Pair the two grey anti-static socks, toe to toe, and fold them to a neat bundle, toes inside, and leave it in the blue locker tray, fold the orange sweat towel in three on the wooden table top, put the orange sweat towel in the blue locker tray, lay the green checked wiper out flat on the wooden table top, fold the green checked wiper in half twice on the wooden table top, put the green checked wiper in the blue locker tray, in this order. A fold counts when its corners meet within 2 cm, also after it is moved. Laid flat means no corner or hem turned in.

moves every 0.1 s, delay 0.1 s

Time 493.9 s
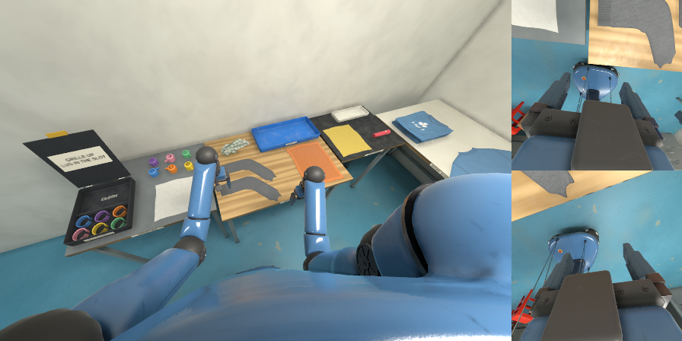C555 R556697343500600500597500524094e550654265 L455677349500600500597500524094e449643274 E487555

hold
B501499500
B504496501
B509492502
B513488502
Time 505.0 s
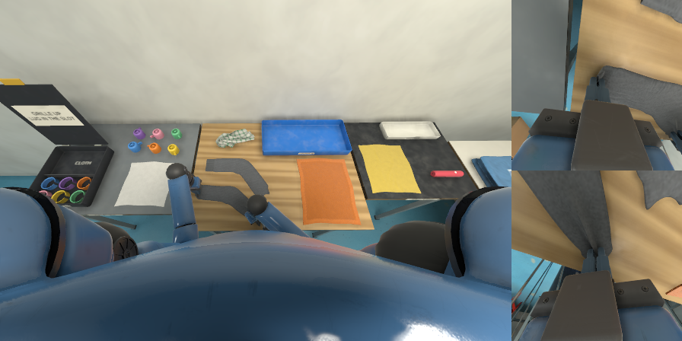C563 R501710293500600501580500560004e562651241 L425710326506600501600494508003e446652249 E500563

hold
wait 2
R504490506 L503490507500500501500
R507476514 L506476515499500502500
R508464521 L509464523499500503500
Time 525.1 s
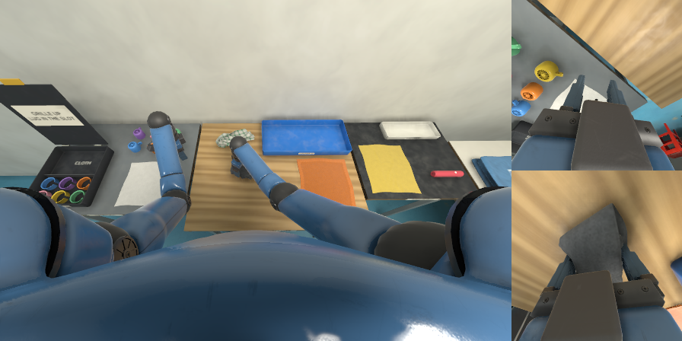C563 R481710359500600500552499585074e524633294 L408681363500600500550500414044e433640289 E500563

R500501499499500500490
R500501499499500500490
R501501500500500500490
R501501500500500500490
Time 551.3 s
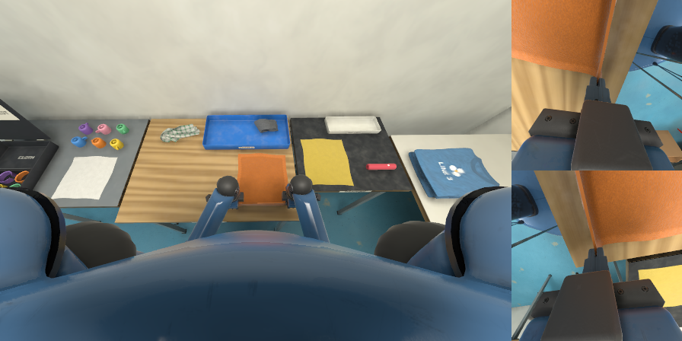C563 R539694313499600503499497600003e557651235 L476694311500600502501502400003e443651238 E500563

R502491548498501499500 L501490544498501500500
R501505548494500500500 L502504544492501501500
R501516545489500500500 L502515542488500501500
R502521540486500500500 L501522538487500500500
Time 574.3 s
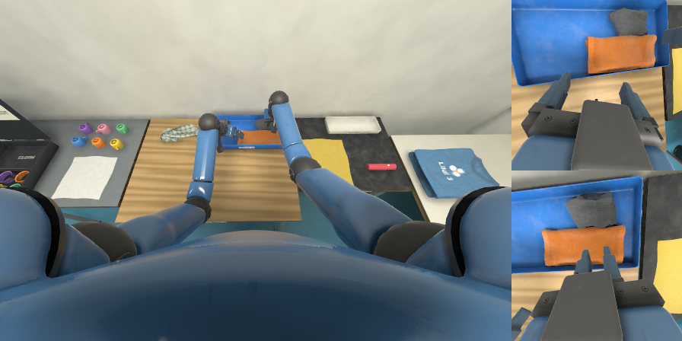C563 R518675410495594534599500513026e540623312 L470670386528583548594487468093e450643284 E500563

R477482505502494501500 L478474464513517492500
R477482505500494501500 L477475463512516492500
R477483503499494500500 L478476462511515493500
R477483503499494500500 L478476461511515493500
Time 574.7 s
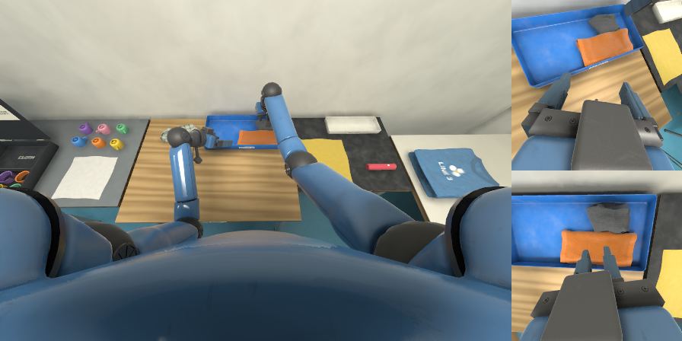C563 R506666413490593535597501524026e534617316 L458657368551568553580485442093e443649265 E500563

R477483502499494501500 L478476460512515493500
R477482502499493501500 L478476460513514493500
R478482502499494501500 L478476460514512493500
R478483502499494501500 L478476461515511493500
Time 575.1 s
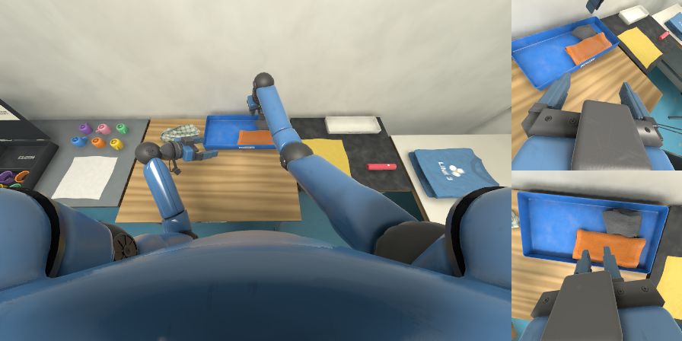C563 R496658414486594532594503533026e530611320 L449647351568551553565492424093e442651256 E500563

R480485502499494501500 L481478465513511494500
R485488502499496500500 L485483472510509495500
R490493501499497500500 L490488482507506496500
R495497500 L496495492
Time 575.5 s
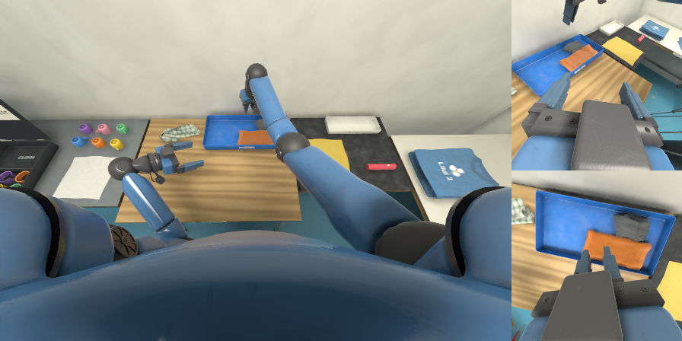C563 R489653415484594530592504539026e527604322 L442639338578538550554500416093e442651253 E500563

hold
hold
L500499499
B500502500
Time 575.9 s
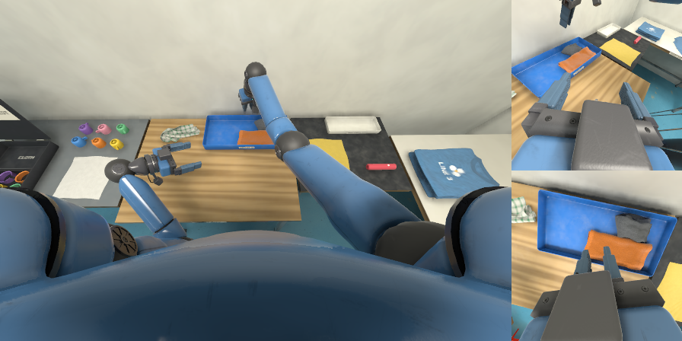C563 R489653414483594529592504540026e526604322 L442639338578537550554500416093e441651252 E500563

B502510500
B505522500
R497500501 L497501501 B508535499
B511545499
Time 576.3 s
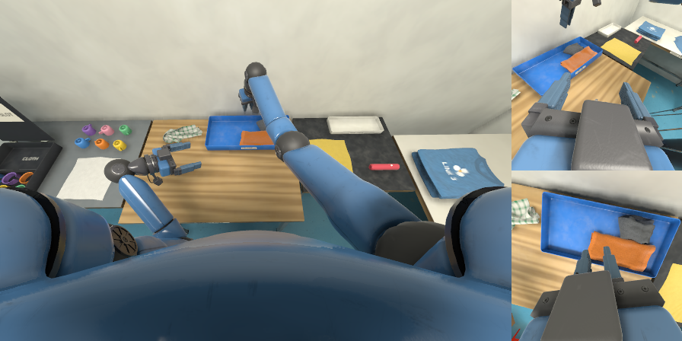C563 R488652415483594530592505540026e524604323 L441638338578537550554501416093e439651253 E500563

B513552500
B513557500
B514560499
B514560499
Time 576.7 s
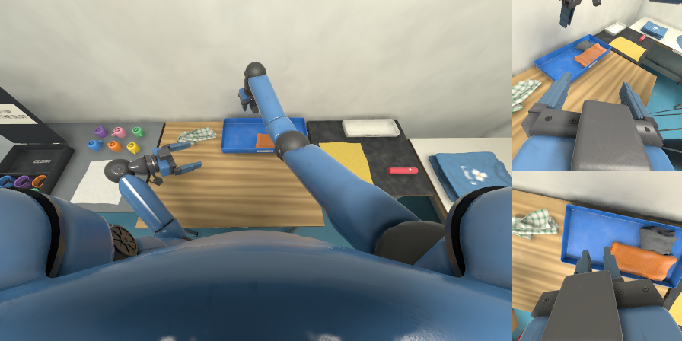C563 R489653414483594529592504540026e530604321 L442639338578537550554500416093e445651251 E500563

B513558499
B512553499
B511546499
B509536500
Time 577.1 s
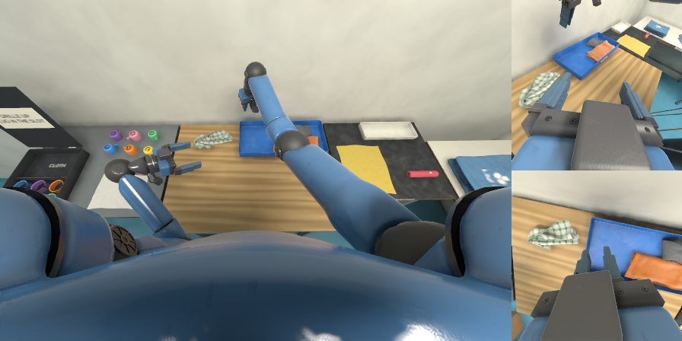C563 R489653415484594529592504539026e528604322 L442639338578537550554500416093e443651252 E500563

B506526500
B503514500
hold
B500500500
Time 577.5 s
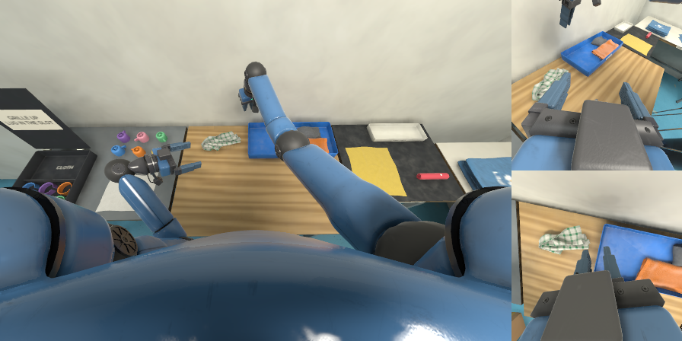C563 R489653414484594529592504539026e528604322 L442639338578537550554500416093e443651252 E500563

hold
B501503500
B501505500
B501506500
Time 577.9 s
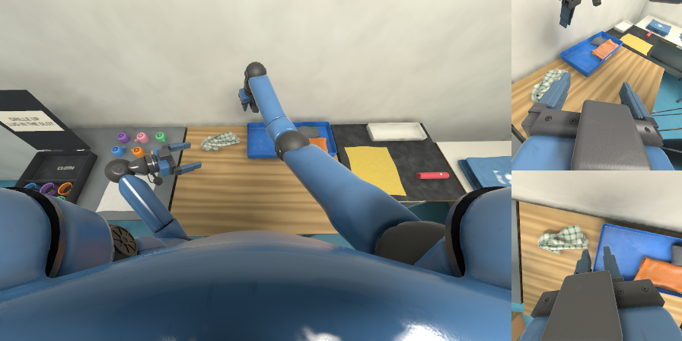C563 R489652415483594529592504539026e526604323 L441639338578537550554500416093e441651253 E500563

B501506500
B501506500
B502506500
B502507500
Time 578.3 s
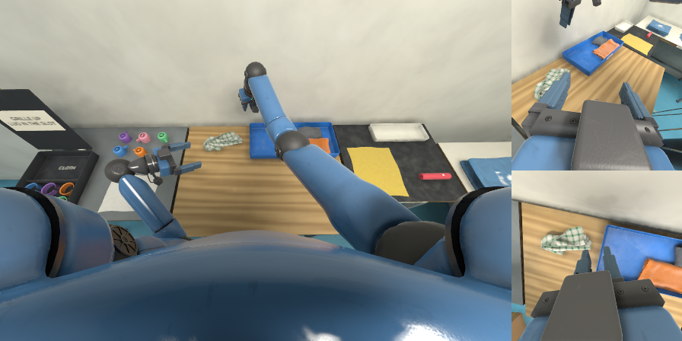C563 R489653415483594529592504540026e527604323 L442639338578537550554500416093e442651252 E500563

B502508500
B502508500
B502509500
B502510500
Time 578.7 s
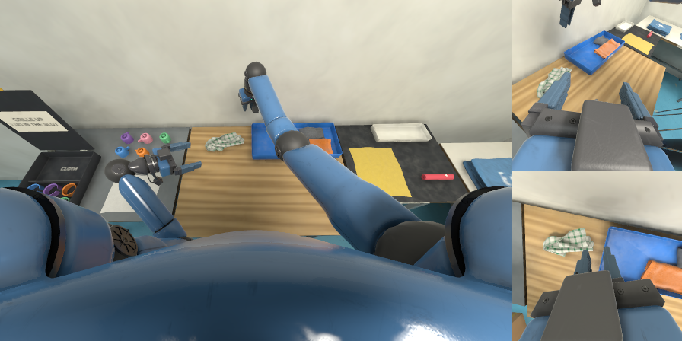C563 R489653415483594529592504540026e527604322 L442639338578537550554500416093e442651252 E500563

B502510500
B502509500
B502510499
B502510499
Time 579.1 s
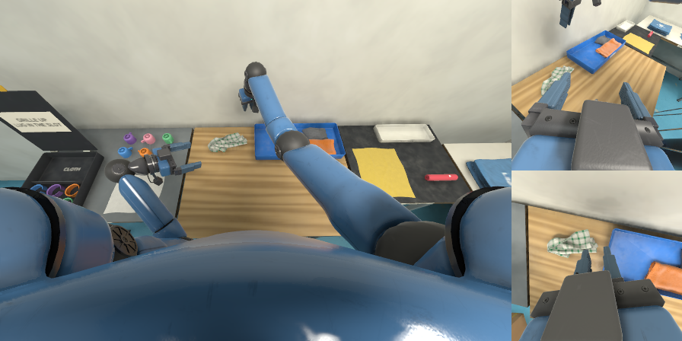C563 R489653415483594529592504539026e526604323 L442639338578537550554500416093e441651253 E500563

B503511500
B503510500
B502510500
B502510500
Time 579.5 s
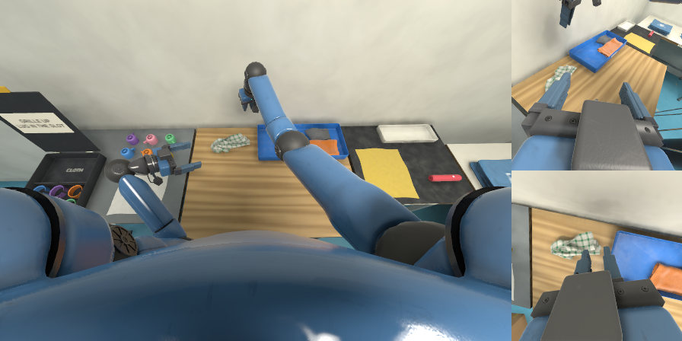C563 R489653415483594529592504539026e527604322 L442639338578537550554500416093e442651252 E500563

B502510500
B502509500
B502509500
B502508500
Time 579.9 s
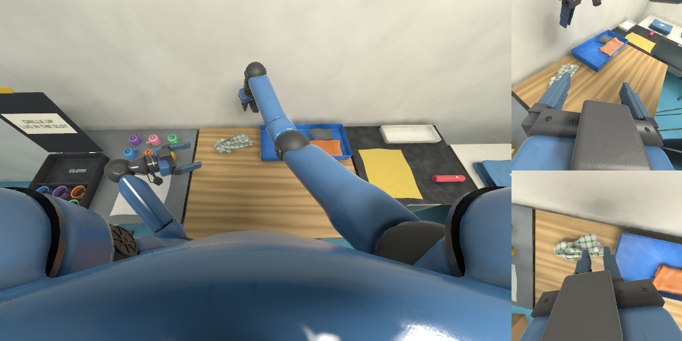C563 R489653415483594529592504539026e526604323 L442639338578537550554500416093e441651253 E500563

B502508500
B502507500
B502507500
B501506500
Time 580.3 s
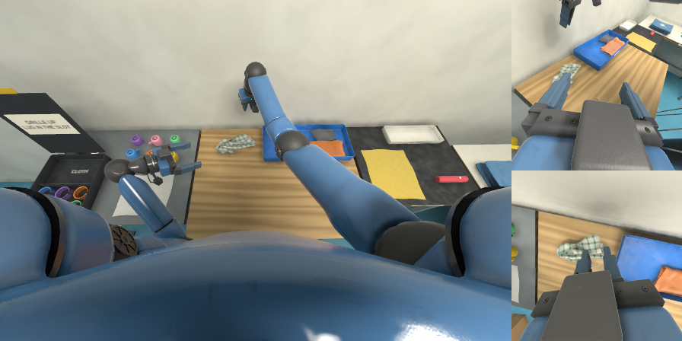C563 R489653415483594529592504539026e526604323 L442639338578537550554500416093e441651252 E500563

B501505500
B501504500
B501503500
B500502500
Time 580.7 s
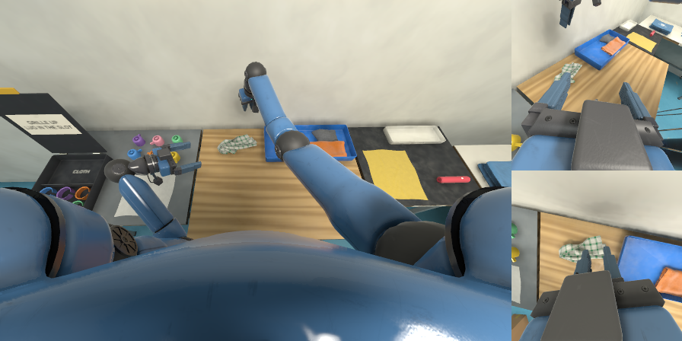C563 R489653415483594529592504539026e527604323 L442639338578537550554500416093e442651253 E500563

B500502500
hold
hold
hold
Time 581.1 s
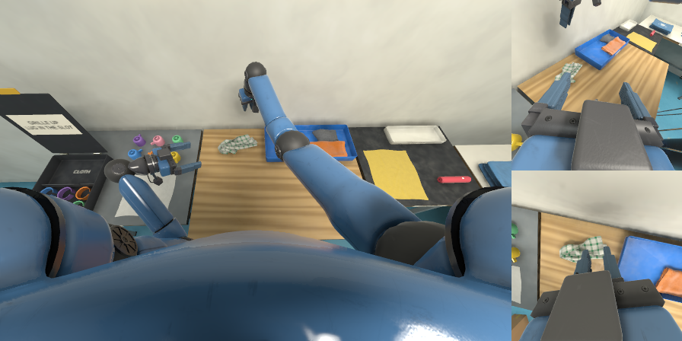C563 R489653415483594529592504539026e527604323 L442639338578537550554500416093e442651253 E500563

hold
hold
hold
hold
hold
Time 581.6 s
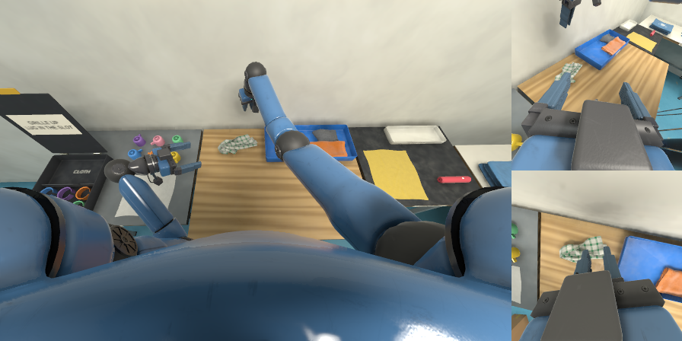C563 R489653415483594529592504539026e526604323 L442639338578537550554500416093e441651252 E500563

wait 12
R500502500 L500502500
R500507500e500507500 L500507500e500507500
R500513500e500515500 L500513500e500515500
R500518500e500520500 L500518500e500520500
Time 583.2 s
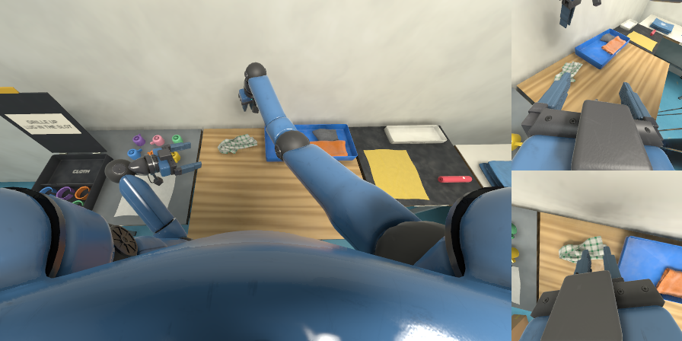C563 R489653415483594529592504540026e526603323 L441639338578537550554500416093e441650253 E500563

R500522500e500521500 L500522500e501521499
R500525500e500521500 L500526500e501521498
R500525500e500521500 L500525500e501521499
R500521500e500521500 L500521499e500521500
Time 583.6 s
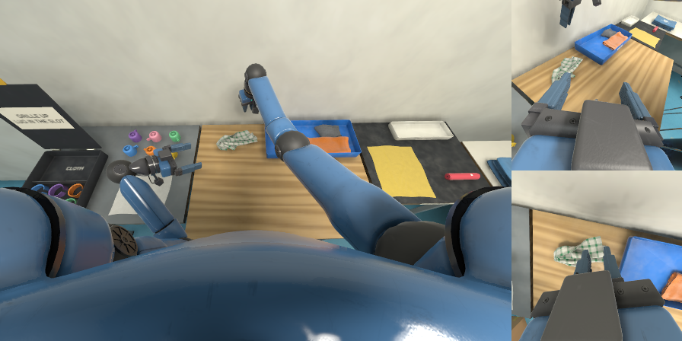C563 R489654415483594529592504539026e526604322 L441641338578537550554500416093e442651252 E500563

R500520499e500521500 L500519499e500521500
R500520499e500521500 L500520500e500520500
R500519500e500520500 L500519500e500520500
R500519500e500520500 L500519500e500520500
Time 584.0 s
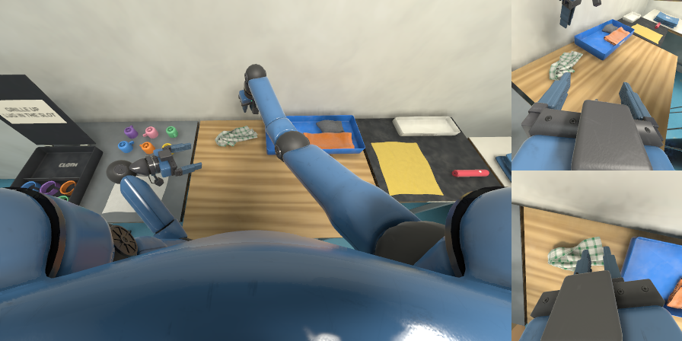C563 R489654415483594529592504540026e526604322 L441641338578537550554500416093e442651252 E500563

R500519500e500520500 L500519500e500520500
R500519500e500520500 L500520500e500520500
R500519500e500520500 L500519500e500520500
R500519500e500520500 L500519500e500520500
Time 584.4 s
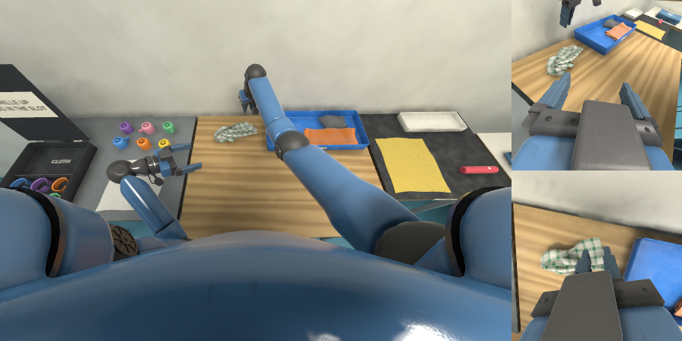C563 R489654415483594529592504539026e526604322 L441641338578537550554500416093e442651252 E500563

R500519500e500520500 L501519499e500520500
R500520499e500521500 L501520499e500520500
R500519499e500521500 L500519500e500520500
R500517500e500520500 L500516500e499520501
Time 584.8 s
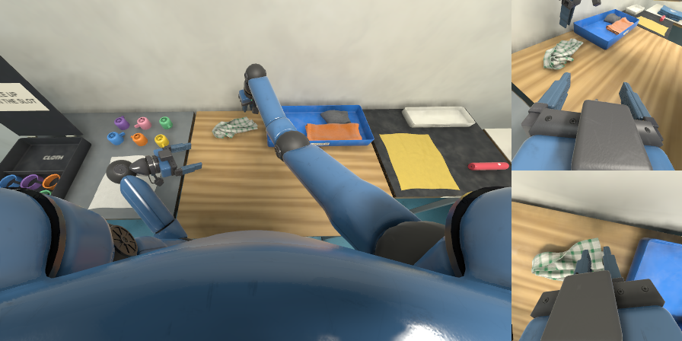C563 R489654414483594529592504539026e526604322 L442640338578537550554500416093e442651252 E500563

R500511500e500517501 L500511500e498517502
L500505500e499509502
R500500500
hold
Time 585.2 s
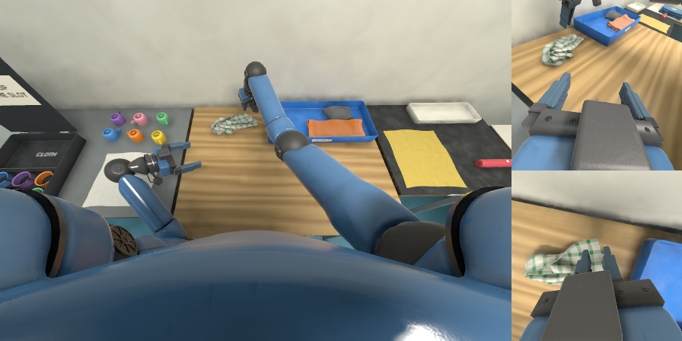C563 R489652415483594530592504539026e526604322 L442639338578537550554500416093e441651252 E500563

hold
hold
R496510504502500501500
R492518509504500502500
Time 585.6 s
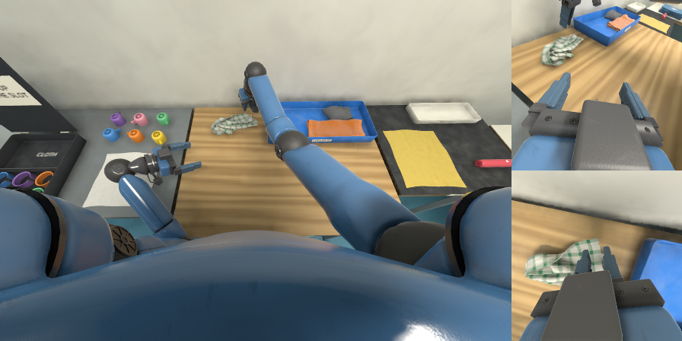C563 R488654415483594531592504540026e526604323 L442639338578537550554500416093e441651253 E500563

R491521510504500502500
R492521509504500502500
R495520506
R498518502
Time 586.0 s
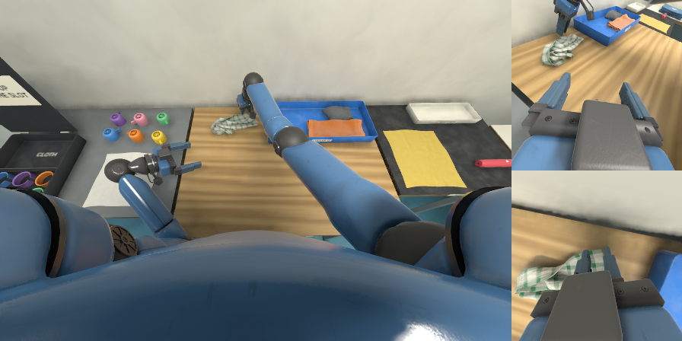C563 R485664419480592535592505540026e525599324 L442639338578537550554500416093e441651252 E500563

R500509500
R500503499
R500503500500500500474
hold
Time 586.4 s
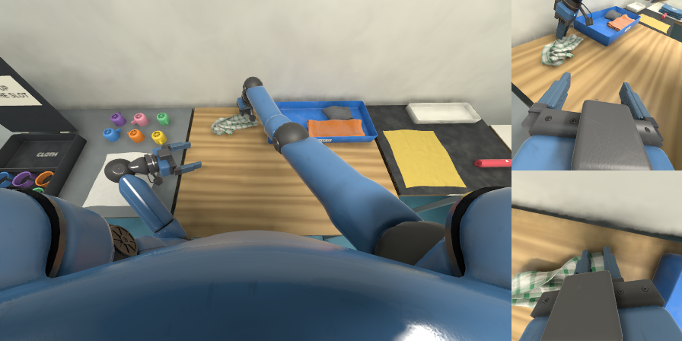C563 R484665420480591536592504540026e524598325 L442639338578537550554500416093e441651253 E500563

hold
hold
R502504499
hold
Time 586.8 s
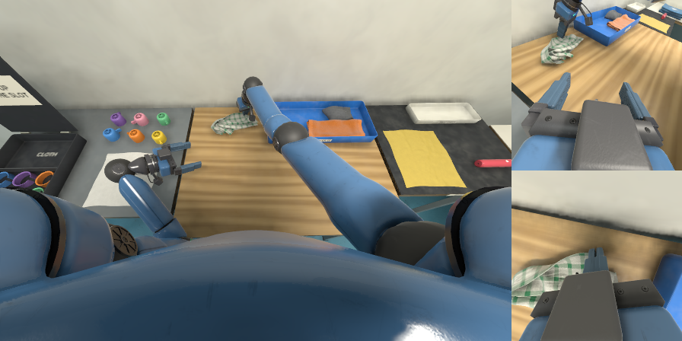C563 R484665420480591536592505540002e524598325 L442639338578537550554500416093e441651253 E500563

hold
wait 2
R501502499 L500499500
R502498499e500493500 L500494500e500494500
R501491499e500486500 L500488501e500487500
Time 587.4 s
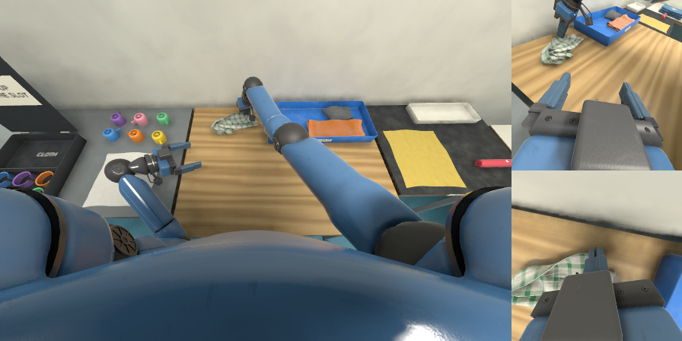C563 R484665419480591536592505540002e525597325 L442639338578537550554500416093e441651253 E500563

R501483500e500481500 L500483500e500482500
R500477499e500481499 L500478499e500480500
R500472499e500482499 L500473499e499479502
R500474499e500482499 L500474500e499479502
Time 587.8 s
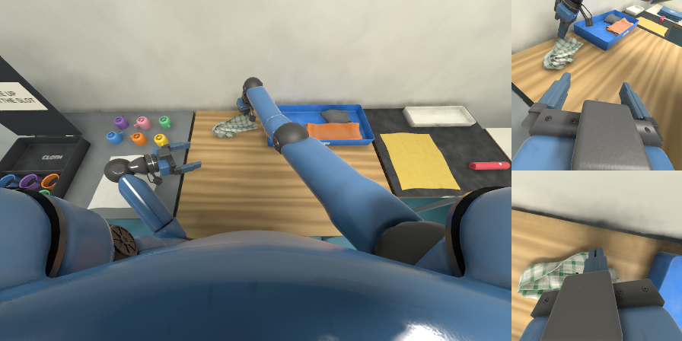C563 R485666419480591535592505540002e525598325 L442638338578537550554500416093e441651253 E500563

R501479499e500480500 L500479500e500479500
R501479500e500479500 L500479500e500479500
R500478500e500479500 L500479500e500479500
R500478500e500479500 L500479499e500479500
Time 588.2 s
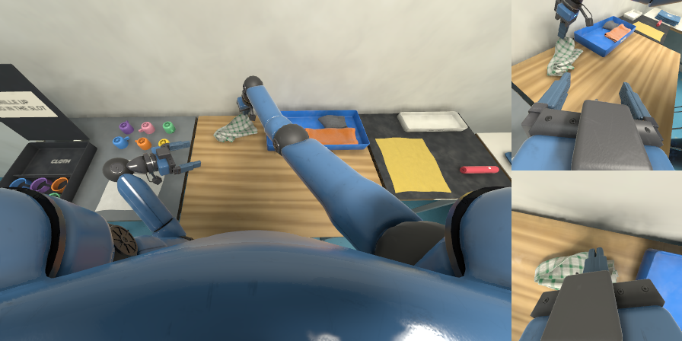C563 R485664419480591535592505540002e525598324 L441637338578537550554500416093e441650253 E500563

R500479500e500478500 L500479499e500479500
R500479500e500479500 L500479500e500479500
R500480499e500479500 L501480500e500480500
R500481499e500479500 L501480500e501480499
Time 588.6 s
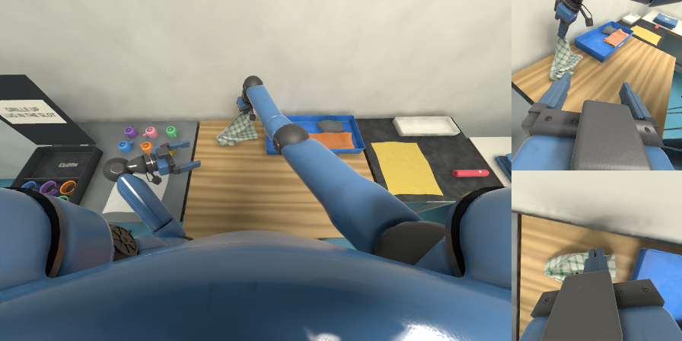C563 R485664419480591535592505540002e525598325 L441637338578537550554500416093e441650253 E500563

R500480500e500478500 L500480500e500479500
R500478500e500479500 L500479500e500479500
R500478500e500479500 L500479499e500479500
R500480499e500479500 L500479499e500480500
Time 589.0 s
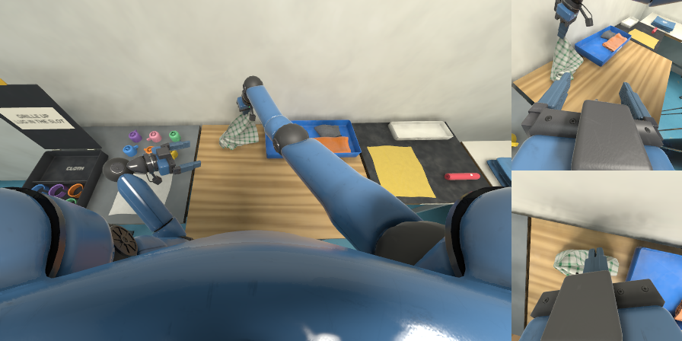C563 R485664419480591535592505540002e525599324 L442637338578537550554500416093e441651253 E500563

R500482500e500478501 L500482500e501480499
R500487500e499477502 L500487500e502481498
R501493500e499486501 L500494500e502489498
L500498500
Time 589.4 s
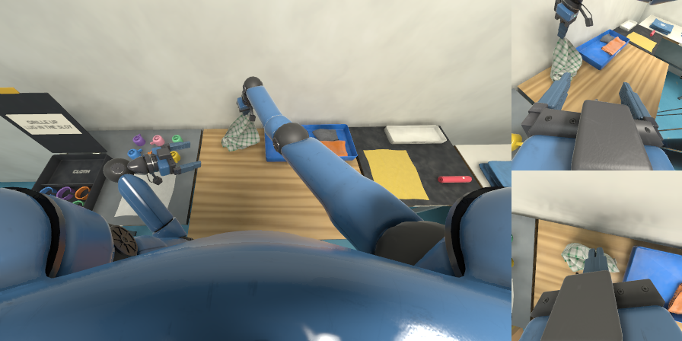C563 R485666419480591535592505540002e524598325 L442639338578537550554500416093e441651252 E500563

R500500500
hold
hold
hold
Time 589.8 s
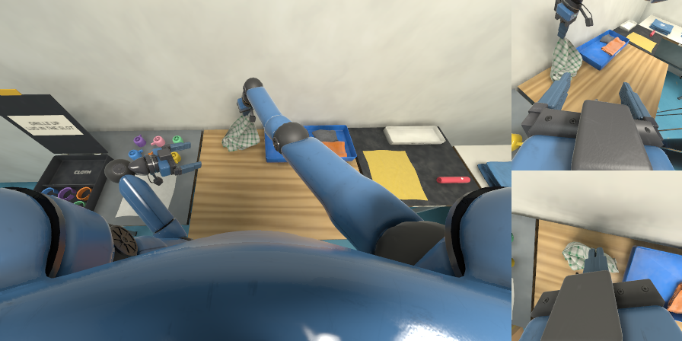C563 R485666419480591535592505540002e525598325 L442639338578537550554500416093e441651252 E500563

R500489496501499501500 L500501500
R500478493502498502500 L499503500500500499500
R500470489503497502500 L498506500501500498500
R500460486503496503500 L498508500
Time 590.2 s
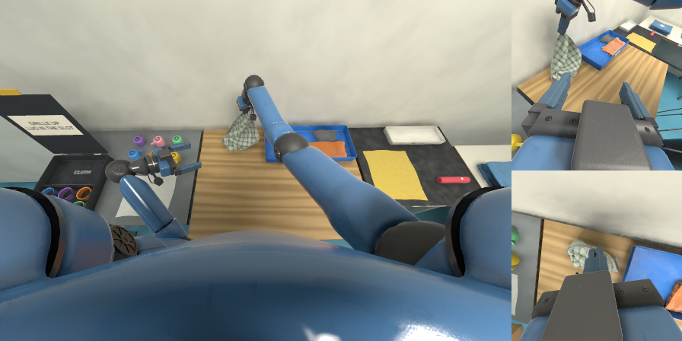C563 R485660417478590537591505542002e526605321 L441640338579536550554500416093e442651252 E500563

R499455484503496504500 L498509500501501498500
R499453483504495505500 L497510500501501498500
R499455480505494506500 L497512501501500498500
R499458477506494506500 L497514502501500497500
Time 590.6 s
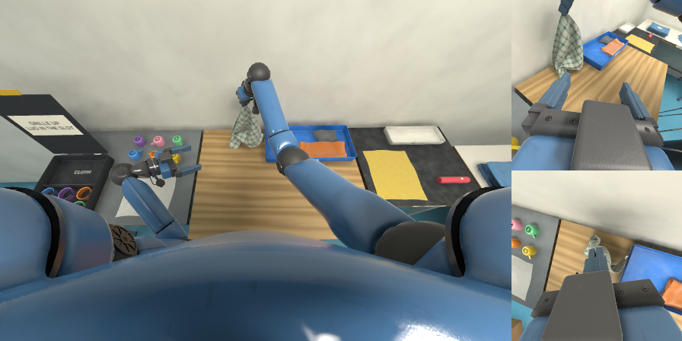C563 R484638409468585541587509549002e529617315 L440646339580532550553500415093e442651251 E500563

R498462471508493508500 L496518502502501497500
R497467464510491510500 L495521503503500496500
R497471460512490510500 L495523503503500496500
R497472459513490510500 L495523503503500496500
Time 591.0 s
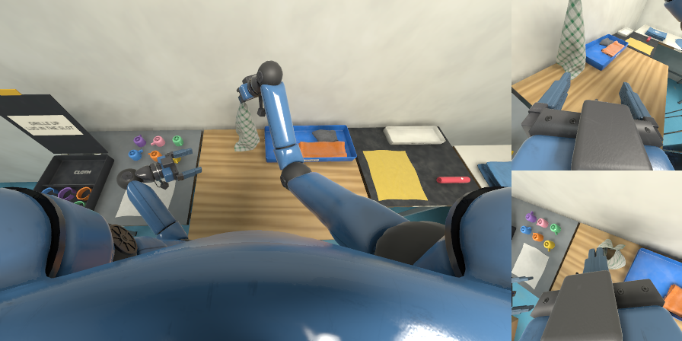C563 R484623394452573548579511561002e534628305 L438655340582525551552500415093e442651251 E500563

R497472459513491510500 L494523503502499496500
R496473461513491510500 L494523504502498496500
R497477467511493508500 L495520503503499497500
R498482474509495506500 L497515502502499498500
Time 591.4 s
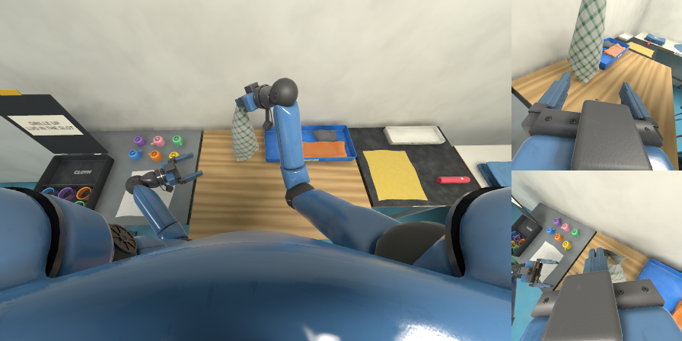C563 R483613379438557553570509571002e537636296 L436664341583519553554500416093e441651252 E500563

R498489484506496504500 L498509502
R499495494
L499500500500500500500
hold
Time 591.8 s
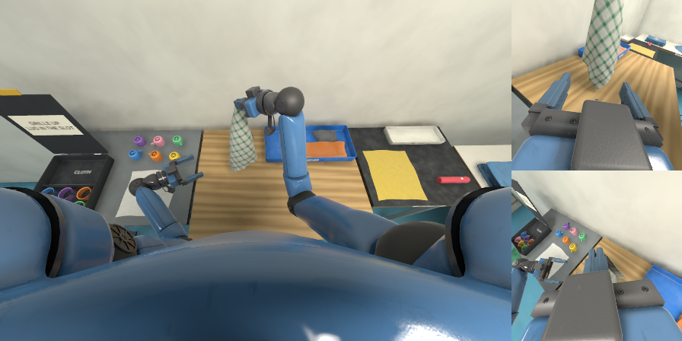C563 R482609373433551554566508574002e539639291 L435667342583517553554500416093e441651252 E500563

hold
hold
hold
hold
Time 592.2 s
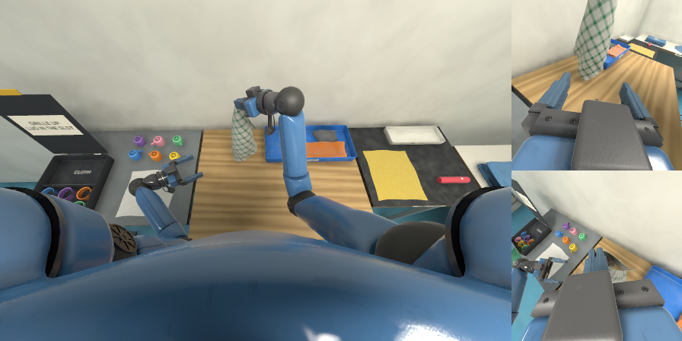C563 R482609373433551554566508574002e539639291 L435667342583517553554500416093e441651252 E500563

hold
hold
hold
hold
